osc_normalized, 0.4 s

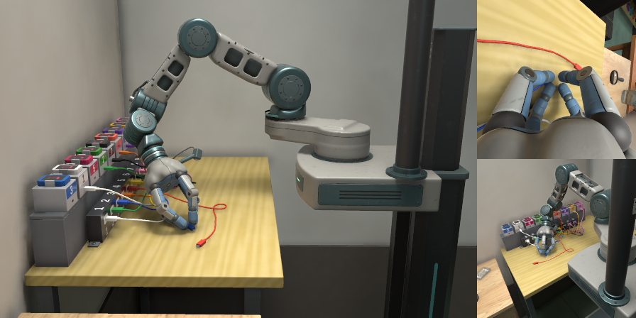R 440 174 25, -49 46 -74, 56 82 14, 16, tips 0 -18 158, 18 0 157, 0 17 158, -17 0 157. Base. Camera 267 1257 479, 5 -96 -27, -100 -5 0

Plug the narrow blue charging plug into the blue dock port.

[0.033, -0.035, -0.001, -0.001, -0.007, -0.009, 0.80, 0.000, 0.000, 0.000, 0.000, 0.000, 0.000, 0.000, 0.000, 0.000, 0.000, 0.000, 0.000, 0.000, 0.000, 0.000]
